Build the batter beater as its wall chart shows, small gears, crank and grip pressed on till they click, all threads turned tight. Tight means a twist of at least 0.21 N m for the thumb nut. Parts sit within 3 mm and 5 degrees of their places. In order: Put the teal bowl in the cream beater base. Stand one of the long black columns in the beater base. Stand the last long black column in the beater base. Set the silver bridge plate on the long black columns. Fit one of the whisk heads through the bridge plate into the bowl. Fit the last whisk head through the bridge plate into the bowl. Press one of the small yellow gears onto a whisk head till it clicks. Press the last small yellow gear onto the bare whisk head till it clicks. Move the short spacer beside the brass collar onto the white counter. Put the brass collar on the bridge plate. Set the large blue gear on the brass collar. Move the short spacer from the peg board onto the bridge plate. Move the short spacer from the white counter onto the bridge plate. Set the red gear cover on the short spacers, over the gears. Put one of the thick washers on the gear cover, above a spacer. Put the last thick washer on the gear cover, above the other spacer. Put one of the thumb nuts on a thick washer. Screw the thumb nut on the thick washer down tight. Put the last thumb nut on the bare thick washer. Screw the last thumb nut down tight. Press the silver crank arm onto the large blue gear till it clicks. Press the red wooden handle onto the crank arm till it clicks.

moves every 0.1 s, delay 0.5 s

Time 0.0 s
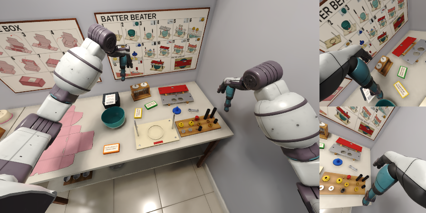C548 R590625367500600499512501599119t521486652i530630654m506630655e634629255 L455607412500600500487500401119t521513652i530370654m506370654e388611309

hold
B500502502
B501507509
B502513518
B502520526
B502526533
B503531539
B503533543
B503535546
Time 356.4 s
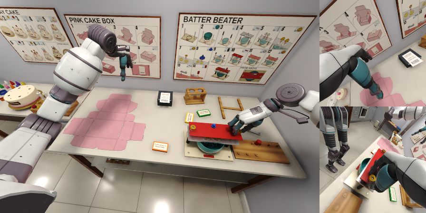C548 R607647331500600500400500497023t521535653i534579654m509578654e671566235 L455607412500600500487500401119t521513652i530370654m506370654e388611309

R499500500499453498500t501503500m500500501
R500499500499454498500t501506500i500496501m500496501
R500500500499456498500i500496500
R500500501499470498500t500501500i500495500m500495500e490499520
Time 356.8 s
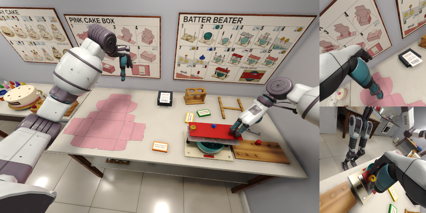C548 R607647331499600501418500443029t521532653i534582654m509581654e667570249 L455607411500600500488500401119t521513652i530370654m506370654e388611309

Rt500503499i500498499m500498499
Rt500510498i499496499m500496498
Rt500516496i499493498m500493497
R500500500500502500500t501518495i499492498m500492497
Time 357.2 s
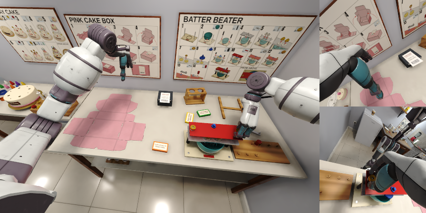C548 R607647331499600501470500405023t522535654i534579655m509579655e661572263 L455607412500600500487500401119t521513652i530370654m506370654e388611309

R500500500500517500500t501518495i499492498m500491497
R500500499500535500500t501518495
R500500499500546501500
R501500499501548501500e516494465
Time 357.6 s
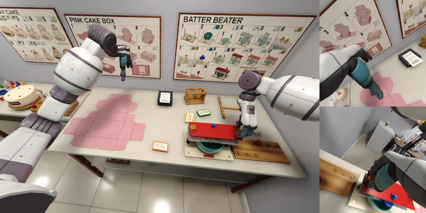C548 R607648332500600500480500402021t522537653i534578654m509578655e660571266 L455607412500600500487500401119t521513652i530370654m506370654e388611309

R500500499501548501500
R500499499501548501500
R500499499501548502500
R500500499501546502500t503515496i498494498m499493497
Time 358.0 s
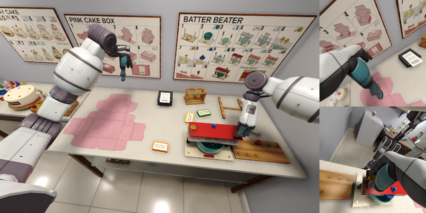C548 R607648331501600500442500419019t521537653i534577654m509577655e663571259 L455607412500600500487500401119t521513652i530370654m506370654e388611309

R500499500501530501500t501506499i499498499m500497499e508489471
R499499500501510501500t500499500i500501500m501500500
R499500500501499501500m501500500
R499501500501494501500i500501500m500501500
